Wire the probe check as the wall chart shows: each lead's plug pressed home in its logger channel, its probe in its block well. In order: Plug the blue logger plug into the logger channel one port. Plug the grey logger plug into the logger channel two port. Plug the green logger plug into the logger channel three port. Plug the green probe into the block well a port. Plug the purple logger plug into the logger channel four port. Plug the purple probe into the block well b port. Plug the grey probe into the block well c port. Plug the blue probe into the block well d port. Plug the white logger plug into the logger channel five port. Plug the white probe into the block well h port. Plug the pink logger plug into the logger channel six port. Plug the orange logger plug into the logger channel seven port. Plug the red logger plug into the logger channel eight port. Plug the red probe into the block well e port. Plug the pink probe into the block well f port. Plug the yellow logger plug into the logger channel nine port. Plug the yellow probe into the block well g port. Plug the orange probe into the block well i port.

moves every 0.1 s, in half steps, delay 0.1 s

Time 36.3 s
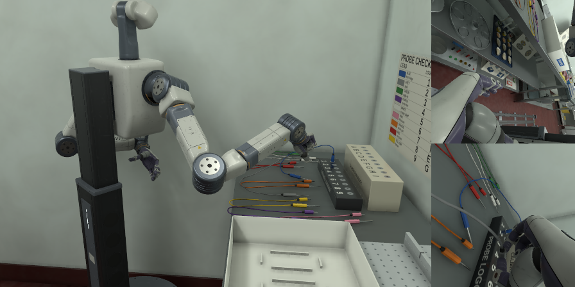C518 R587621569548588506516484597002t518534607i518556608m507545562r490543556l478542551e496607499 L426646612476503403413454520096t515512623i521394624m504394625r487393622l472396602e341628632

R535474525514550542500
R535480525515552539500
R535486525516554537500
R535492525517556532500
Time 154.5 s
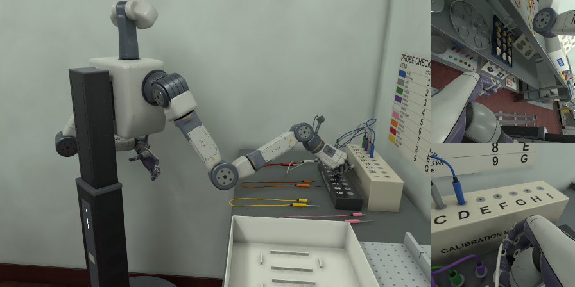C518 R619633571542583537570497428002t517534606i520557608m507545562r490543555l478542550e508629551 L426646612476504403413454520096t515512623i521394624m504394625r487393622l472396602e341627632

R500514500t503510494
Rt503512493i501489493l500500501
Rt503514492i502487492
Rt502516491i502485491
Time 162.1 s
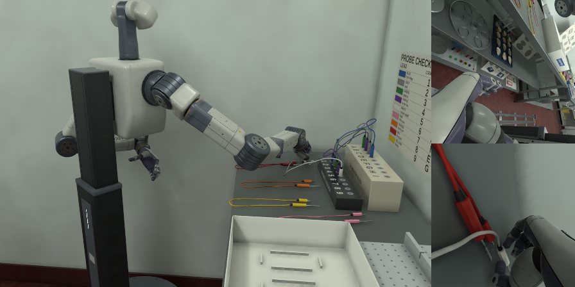C518 R605649633564577508488500599011t518529606i517566608m507544574r490540566l478539559e531604540 L426646612476504403413454520096t515512623i521394624m504394625r487393622l472396602e341628632

hold
hold
R500504500t500505500i500495500
R500500500
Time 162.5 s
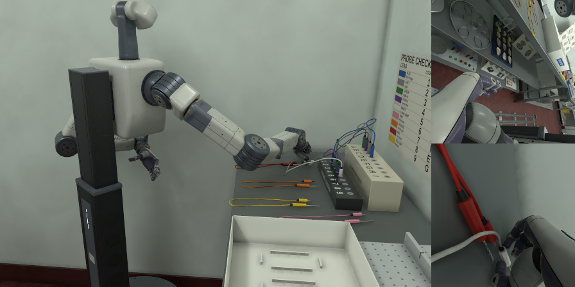C518 R605650633564577508488500599011t517529606i517565607m507544574r490540566l478539559e531605540 L426646612476504403413454520096t515512623i521394624m504394625r487393622l472396602e341628632

hold
Ri500495500
hold
Rt500501500i500495500
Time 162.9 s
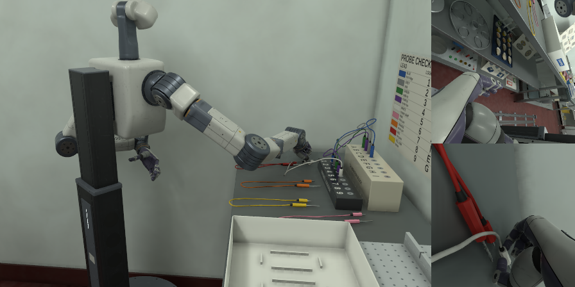C518 R605649633564577508488500599003t517533606i518560608m507544574r490540566l478539559e531605540 L426646612476504403413454520096t515512623i521394624m504394625r487393622l472396602e341628632

Rt501501499i501497499
Rt502510495i502491495m500500498r500500498l501501498
Rt502517490i503485489m500500497r500500497
Rt501513493i502487492m500500497l501500497
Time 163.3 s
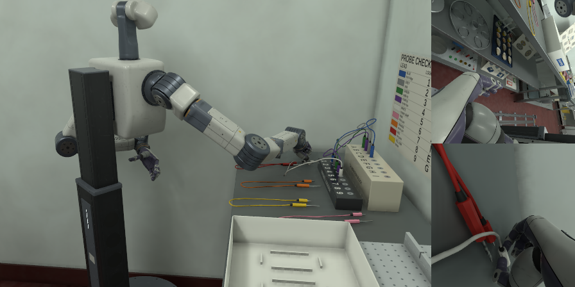C518 R605649633564577508488500599002t518534605i519558607m507544573r490540565l479539558e531604540 L426646612476504403413454520096t515512623i521394624m504394625r487393622l472396602e341628632

Rt501513493i502487491m500500497r500500497l501500498
Rt502514492i501485490m500500497r500500497l500500498
Rt504515492i499484489m500500497l500500498
Rm500500497r500500497l500500498
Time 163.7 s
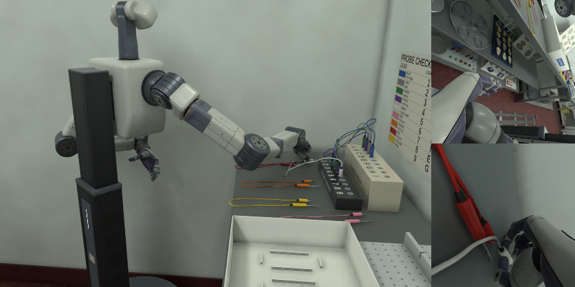C518 R605649632564577508488500599000t516535605i519558607m507544569r490540561l479540556e531604540 L426646612476504403413454520096t515512623i521394624m504394625r487393622l472396602e341628632

R500500500t503512494i503488492m500500497l500501498
Rm500500497r500501497l500501498
Rt501508496i502492495m500500497r500501497l500501498
Rt500505498i501494497m500500497l500501498
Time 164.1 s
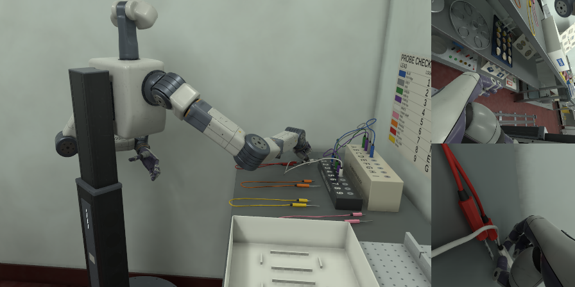C518 R605649632564577508488500599000t518535605i519557607m507544565r490540558l478540553e531604540 L426646612476504403413454520096t515512623i521394624m504394625r487393622l472396602e341628632

Rm500501498r500501498
Ri501494496l500501499
hold
Rr500502500
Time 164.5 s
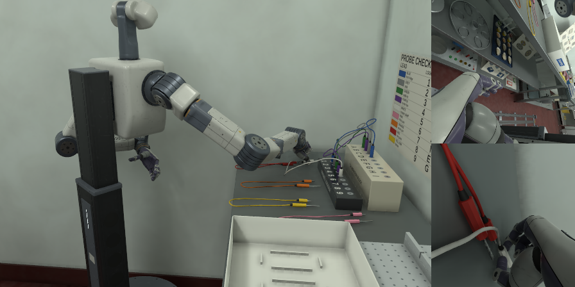C518 R605649632564577508488500599001t518535605i518558607m507545563r490541556l478542551e531604540 L426646612476504403413454520096t515512623i521394624m504394625r487393622l472396602e341628632

Rt501508497i502491496
hold
R500496500
R500492500
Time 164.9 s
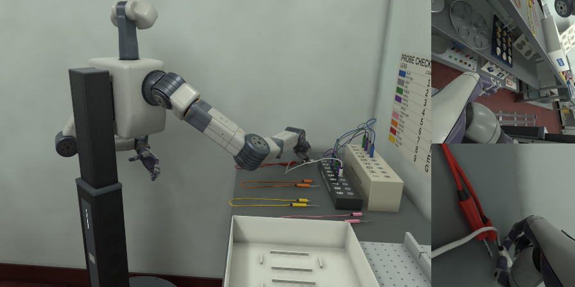C518 R605649633564577508488500599001t518535605i519558607m507545563r490543556l478542551e531604540 L426646612476504403413454520096t515512623i521394624m504394625r487393622l472396602e341628632

R499474498
R499454496502502499500
R499430487505508502500
R502410478509514505500
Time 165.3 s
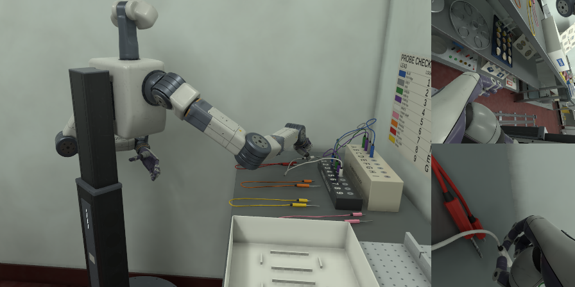C518 R605644632564577508489499599001t518535605i519558608m507545563r490543556l478542551e532603538 L426646612476503403413454520096t515512623i521394624m504394625r487393622l472396602e341628632

R510394460514522508500
R516386447518528508500
R520386436521534511500
R523386433524536512500
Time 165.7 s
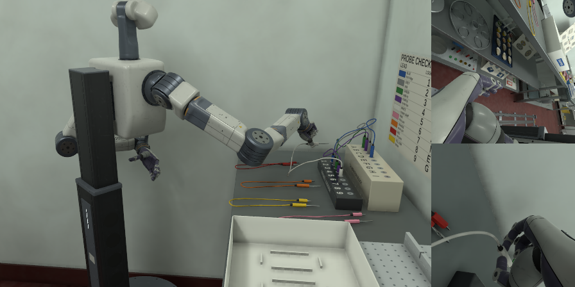C518 R607624624561579506504489599001t518535605i519558608m507545563r490543556l478542551e533597531 L426646612476503403413454520096t515512623i521394624m504394625r487393622l472396602e341628632

R525394428527540513500
R528406423529542512500
R531420415534546515500
R533432410538550515500
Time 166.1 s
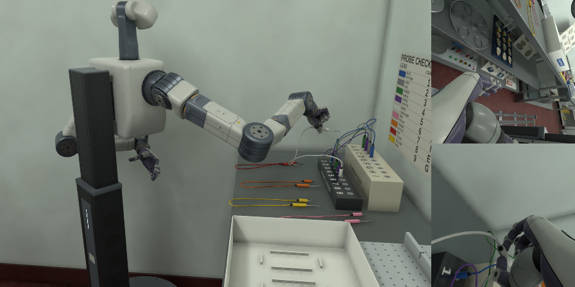C518 R611604610555583505531473591001t518535605i519558608m507545563r490543556l478542551e532590522 L426646612476503403413454520096t515512623i521394624m504394625r487393622l472396602e341628632

R533446408541552516500
R532456406541552518500e474494461
R532466406543550517500t500508497i501490495
R531476408543550517500t501510496i502488493
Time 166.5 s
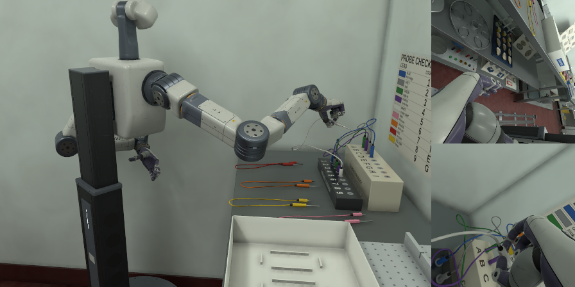C518 R617594592548587511562457566001t518535605i519557608m507545563r490543556l478542551e528586513 L426646612476504403413454520096t515512623i521394624m504394625r487393622l472396602e341628632

R531482408545550517500t501513494i502487491
R532486410546550519500t502515492i501485489
R530488411546550519500t503517491i498484488
R529492414545548517500t504518490i502482487
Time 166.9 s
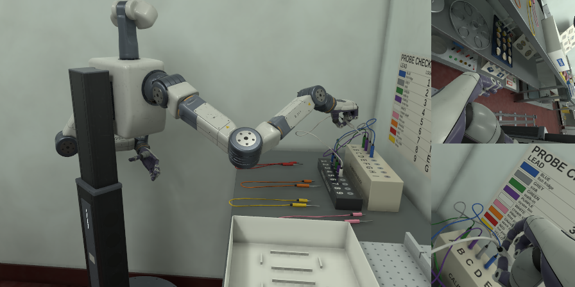C518 R623590575543587523583452527000t517535605i519557608m507545563r490543556l478542551e523591510 L426646612476504403413454520096t515512623i521394624m504394625r487393622l472396602e341627632

R528494412547548516500
R527496414547548516500i503482487
R526494417547548516500
R526492419548548513500
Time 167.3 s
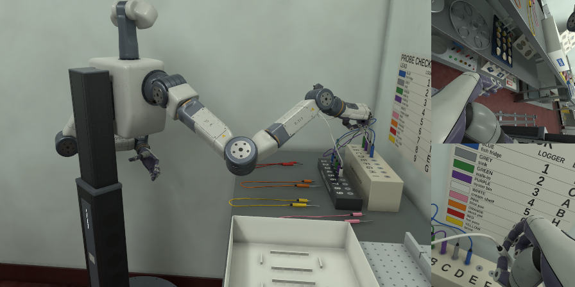C518 R629589559542583537591460485000t517535605i519557607m507545563r490543556l478542551e520598512 L426646612476504403413454520096t515512623i521394624m504394625r487393622l472396602e341627632

R526488417548548513500
R524488420548546513500
R524488424546544514500
R522496431544540513500
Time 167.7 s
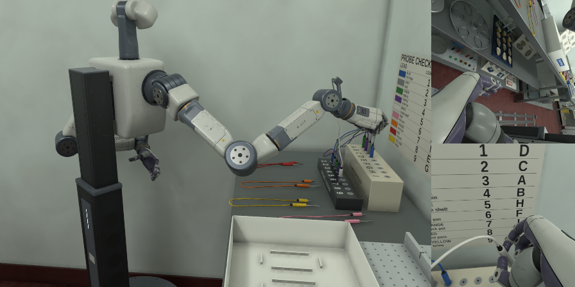C518 R634587544548573548583480448000t518535605i519557607m507545563r490543556l478542551e521602517 L426646612476504403413454520096t515512623i521394624m504394625r487393622l472396602e341627632

R519512445536534510500
R515534462526526507500t503516492i503484489
R514554480515516505500t503514493i503485490r499500499
R510562492t502510496i502489493m500501499l500500499e488522507
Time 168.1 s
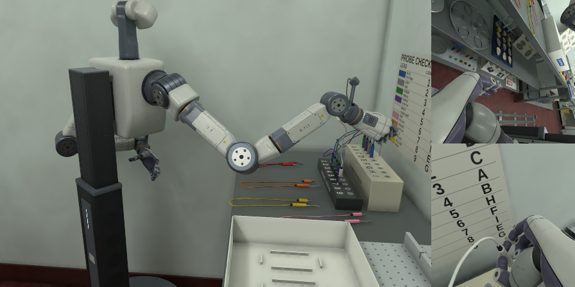C518 R638590534554565553571499429000t518535605i519557608m507545563r490543556l478542551e523603521 L426646612476504403413454520096t515512623i521394624m504394625r487393622l472396602e341627632

R506556500t502507497i502491494
R503540501
R501522502i501491494l501500500
hold
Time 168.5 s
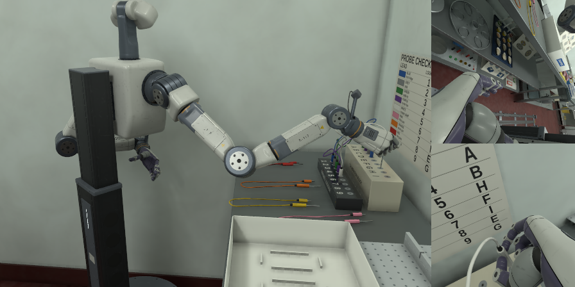C518 R639599534555564553570500428002t518535606i520557607m507546562r489543555l478542550e521607522 L426646612476504403413454520096t515512623i521394624m504394625r487393622l472396602e341628632

hold
hold
hold
hold
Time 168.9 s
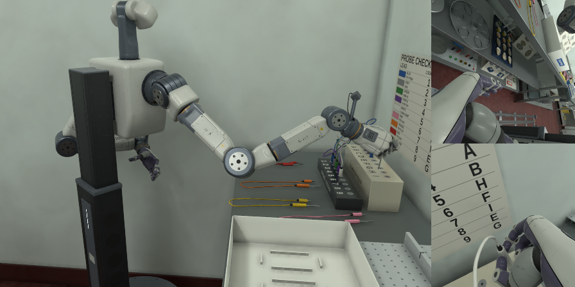C518 R639600534555565553570500428002t518534606i519557607m507546562r489543555l478542550e521607523 L426646612476504403413454520096t515512623i521394624m504394625r487393622l472396602e341628632

hold
hold
hold
R507504506502500495500
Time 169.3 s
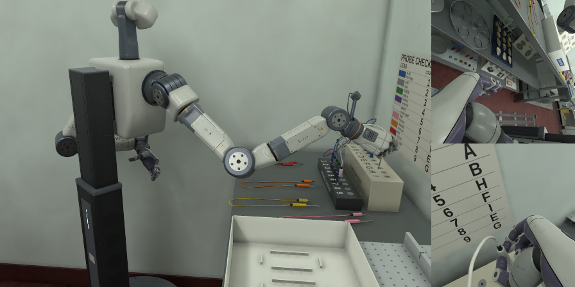C518 R639600534555565553570500428002t518534606i519557607m507546562r489543555l478542550e521607523 L426646612476504403413454520096t515512623i521394624m504394625r487393622l472396602e341628632

R514508514505500491500
R524514527509500486500
R528516534512500480500
R526518533510500481500
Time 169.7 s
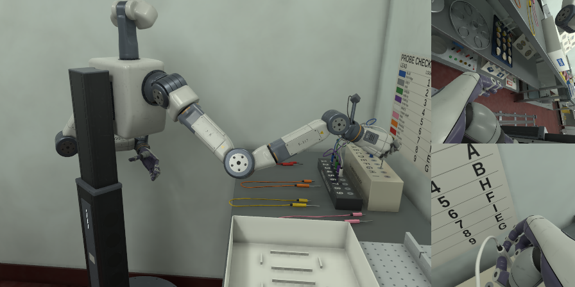C518 R642601538559559556570498428002t518534606i519557607m507546562r489543555l478542550e521609525 L426646612476504403413454520096t515512623i521394624m504394625r487393622l472396602e341628632

R520514524507500484500
R511508511m500500501
R503510503
R500512500
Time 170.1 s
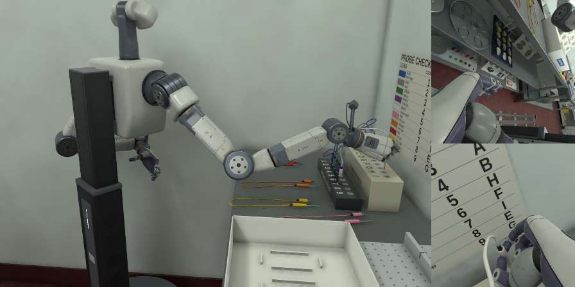C518 R646604542563551558570495428002t518534606i519557607m507546562r489543555l478542550e521612530 L426646612476504403413454520096t515512623i521394624m504394625r487393622l472396602e341628632

R500514500
R500512500
R500510500
hold
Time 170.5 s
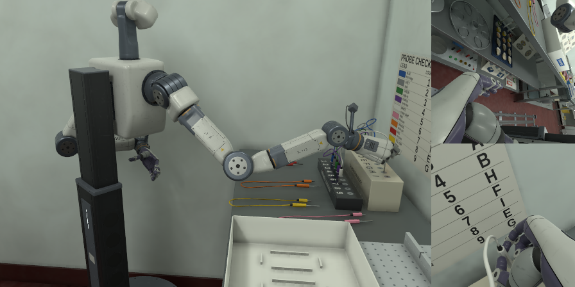C518 R646606542563551558569495428002t518534606i519557607m507546563r489543555l478542550e520613530 L426646612476504403413454520096t515512623i521394624m504394625r487393622l472396602e341628632

R500504500
hold
hold
hold
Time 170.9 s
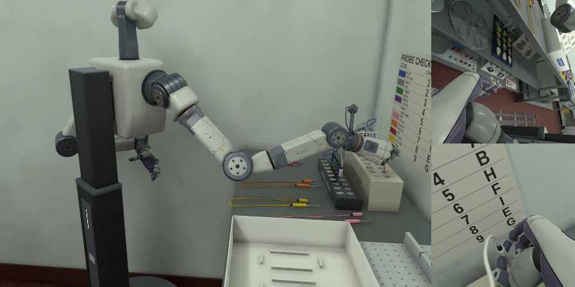C518 R646607542563551558569495428002t518534606i519557607m507546563r489543555l478542550e520613531 L426646612476504403413454520096t515512623i521394624m504394625r487393622l472396602e341628632

R500504500t500509496i501492496
R498514501
R498524501499500503500
R500530500495500509500
R500528500490500513500
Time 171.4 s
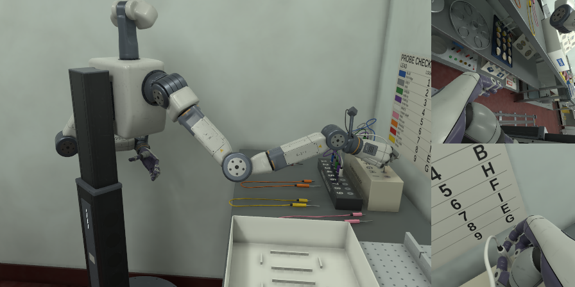C518 R645610542563552558569496428002t518535606i518557608m507546563r489543555l478542550e519614531 L426646612476504403413454520096t515512623i521394624m504394625r487393622l472396602e341628632

R500532500486500514500t501510495i502490494
R500536500486500514500t501512494i502489493
R502538499488502513500t501514493i503487492
R500540500t501515492i504485490
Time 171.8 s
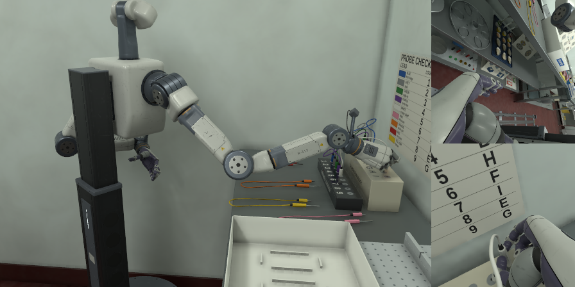C518 R645613542559560553570495428002t519535605i518557608m507546563r489543555l478542550e521613530 L426646612476503403413454520096t515512623i521394624m504394625r487393622l472396602e341627632

R500540500497500508500t500517491i504483489
R502534499t500518490i504481487
hold
R500514500
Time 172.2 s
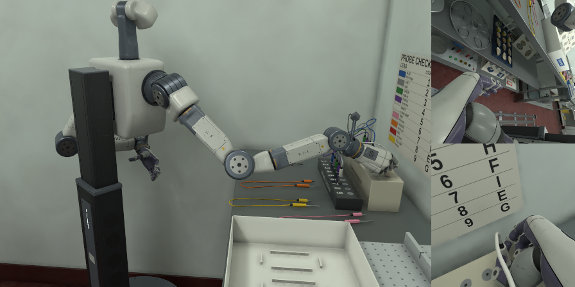C518 R645618541557564552570496428001t520536605i519557608m507546563r489543555l478542550e521613531 L426646612476504403413454520096t515512623i521394624m504394625r487393622l472396602e341628632

hold
hold
hold
hold
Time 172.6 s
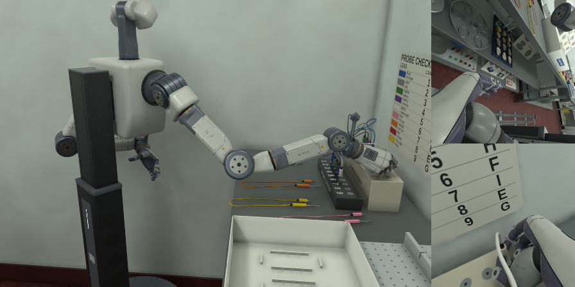C518 R645618542557564552570496428000t520536605i519557608m507546563r489543555l478542550e521613531 L426646612476503403413454520096t515512623i521394624m504394625r487393622l472396602e341628632

hold
hold
R499512498
R499516498
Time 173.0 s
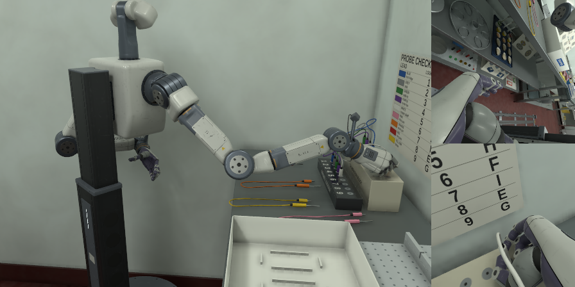C518 R645618542557564552570496428000t520536605i519557608m507546563r489543555l478542550e521613531 L426646612476503403413454520096t515512623i521394624m504394625r487393622l472396602e341628632

hold
R499516498
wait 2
R499506498t500510495i502489494
R499498498t500501500i500499500
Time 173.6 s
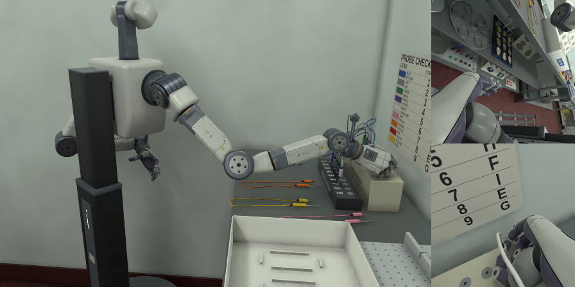C518 R645618542557564552570495428000t520536605i519557608m507546563r489543555l478542550e521613531 L426646612476503403413454520096t515512623i521394624m504394625r487393622l472396602e341628632

Rt500498500i500502500
Rt500496502i498504500
Rt499493500i499507499m500499502r500499502l500499501
Rt498492501i498507499m500498506r500499504l501497503
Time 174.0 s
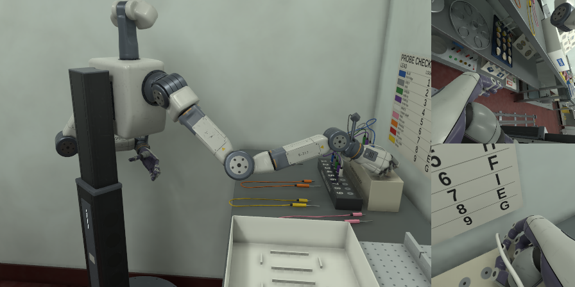C518 R645618541557564552570496428004t520534605i520560608m507546563r489543555l478542550e521613531 L426646612476504403413454520096t515512623i521394624m504394625r487393622l472396602e341628632

Rt498497500i499504499m500498507r500498507l500499504
Ri499501500m500499507r500500505l501499503
Rt499502500m500500506r500500502l501499506
R497496499r500500502
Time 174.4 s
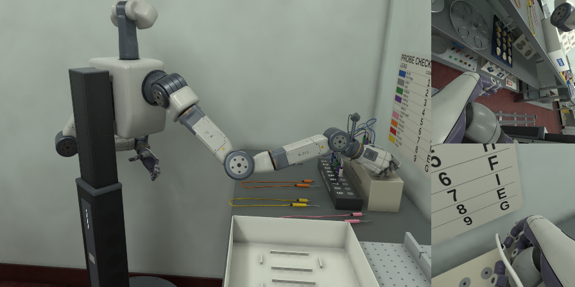C518 R645618541557564552570496428012t518528606i518566607m507543570r490541561l478540554e521613531 L426646612476504403413454520096t515512623i521394624m504394625r487393622l472396602e341628632

R493488494t499500500r500500502
R486476486
R475466475r500500502
R465456460l500500501
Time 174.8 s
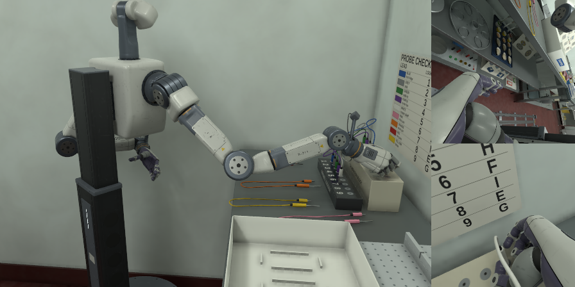C518 R644616540557564552570496428011t517529606i518566608m507544574r490542564l479539559e520613530 L426646612476503403413454520096t515512623i521394624m504394625r487393622l472396602e341628632

R455450445
R452452437r500499501
R454460438
R464470447
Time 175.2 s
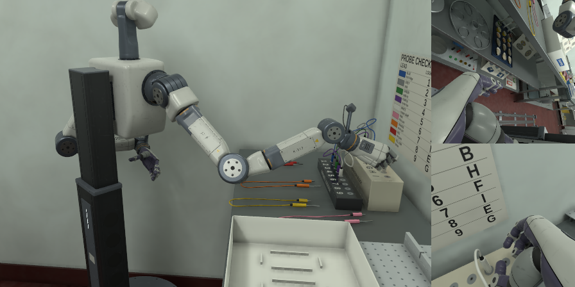C518 R636607531557564552569496428011t517528606i518566608m507544574r490541565l479539560e515613523 L426646612476504403413454520096t515512623i521394624m504394625r487393622l472396602e341628632

R474480461
R484490476
R494496490
hold
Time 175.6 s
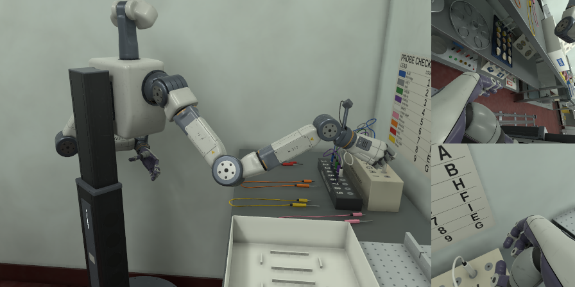C518 R631603523557564552570496428011t517528606i518566608m507544574r490540566l479539560e512613518 L426646612476504403413454520096t515512623i521394624m504394625r487393622l472396602e341628632

hold
hold
hold
hold
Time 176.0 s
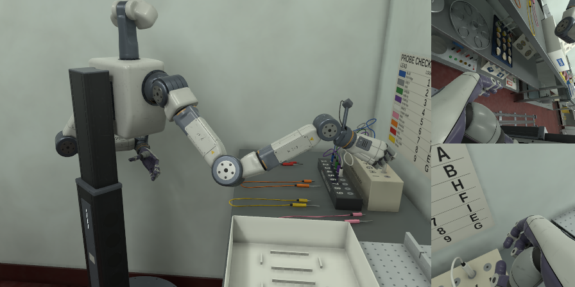C518 R631603522557564552570496428011t517528606i518566608m507544574r490540566l479539560e512613518 L426646612476504403413454520096t515512623i521394624m504394625r487393622l472396602e341628632

Rt500499501i499501502
Rt501494509i498509511
Rt500479517i497524517
Rt500468516i499532513
Rt499471509i500526505
Rt498479501
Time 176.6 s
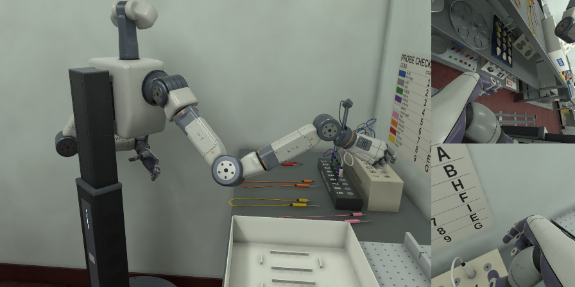C518 R631603522557564552570496428043t518509623i514590625m507544574r490540566l479539560e512613518 L426646612476504403413454520096t515512623i521394624m504394625r487393622l472396602e341628632

Rt498490498i500506498
Ri500503499
hold
hold
